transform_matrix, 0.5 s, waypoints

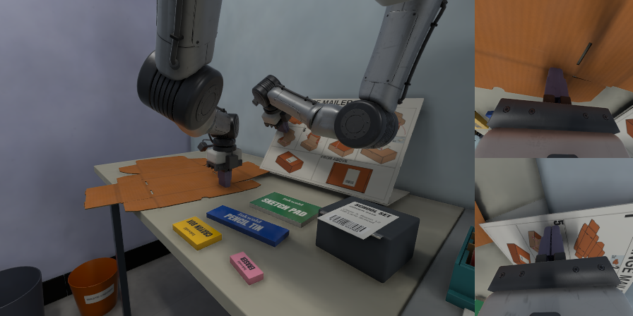R 438 -359 164, 11 -68 -73, -7 -73 68, 0. L 454 -94 16, 4 -3 -100, -11 -99 2, 0. Base. Camera -85 368 260, 70 -67 -23, -69 -72 1
right matrix: 0.992 -0.067 0.105 0.438 0.023 -0.733 -0.679 -0.359 0.123 0.676 -0.726 0.164; gripper: 0.000
left matrix: 0.993 -0.111 0.041 0.454 -0.109 -0.994 -0.029 -0.094 0.044 0.025 -0.999 0.016; gripper: 0.000
base: 0.000 0.000 0.000

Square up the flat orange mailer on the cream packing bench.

right matrix: 0.991 -0.064 0.115 0.434 0.031 -0.737 -0.675 -0.363 0.128 0.673 -0.729 0.156; gripper: 0.005
left matrix: 0.994 -0.109 -0.002 0.434 -0.109 -0.994 -0.004 -0.070 -0.001 0.004 -1.000 0.000; gripper: 0.005
